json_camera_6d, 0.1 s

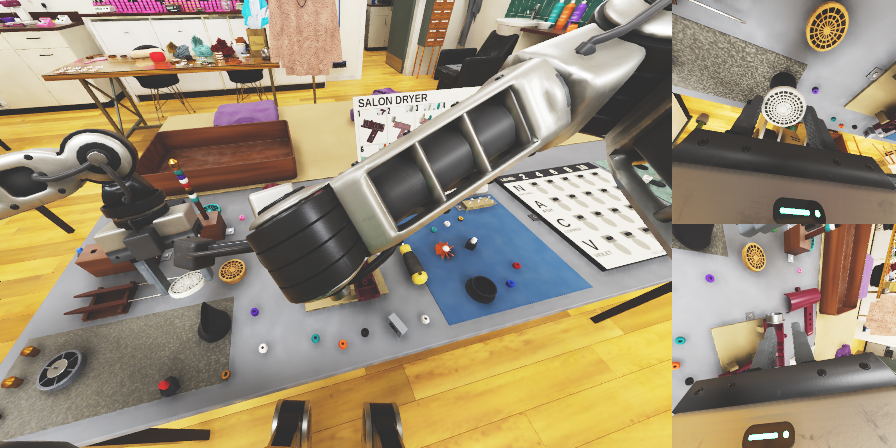R -89 19 345, -34 3 94, -34 -94 -9, 22. L -254 94 379, 16 86 49, 94 -29 20, 57. Base. Head 1 47. Camera 456, 0 -68 -73
{"right": {"position": [-0.089, 0.019, 0.345], "rotation": [-0.879, 0.347, -0.327, -0.337, -0.937, -0.090], "gripper": 0.022}, "left": {"position": [-0.254, 0.094, 0.379], "rotation": [-0.318, -0.430, 0.845, 0.935, -0.289, 0.205], "gripper": 0.057}, "base": [0.000, 0.000, 0.000], "head": [0.024, 0.820]}

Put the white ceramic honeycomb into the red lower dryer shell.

{"right": {"position": [-0.088, 0.019, 0.345], "rotation": [-0.878, 0.350, -0.328, -0.340, -0.936, -0.089], "gripper": 0.022}, "left": {"position": [-0.206, 0.062, 0.385], "rotation": [-0.334, -0.278, 0.901, 0.914, -0.327, 0.238], "gripper": 0.051}, "base": [0.000, 0.000, 0.000], "head": [0.024, 0.820]}
